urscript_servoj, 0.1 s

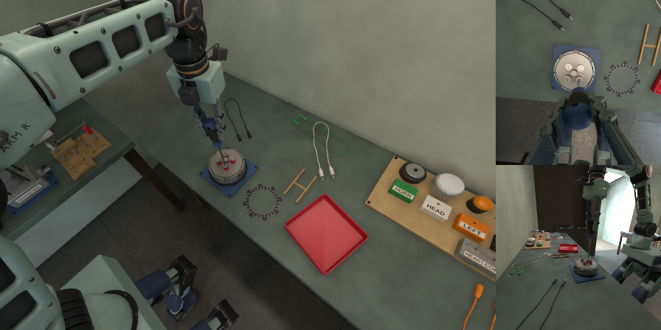R joints 8 20 26 82 -8 80 -5, 519 99 256, 0 1 -100, 38 -92 -1, 31. Torso joints 302. Base. Camera 316 -253 689, 35 41 -84, 66 -75 -9
servoj([0.1362, 0.3552, 0.4475, 1.4226, -0.1462, 1.3985, -0.0812])
rq_move(198)
set_torso([0.302])
set_base([0.000, 0.000, 0.0000])

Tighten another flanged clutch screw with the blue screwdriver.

servoj([0.2370, 0.3696, 0.5820, 1.4280, -0.1926, 1.3982, -0.5701])
rq_move(213)
set_base([0.000, 0.000, -0.0003])
